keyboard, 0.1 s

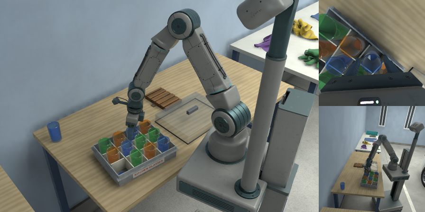R -132 994 1167, -14 99 2, 16 0 99, 69. Base. Camera 1076, -1 59 81, 100 1 0

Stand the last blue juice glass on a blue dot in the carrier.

> r5
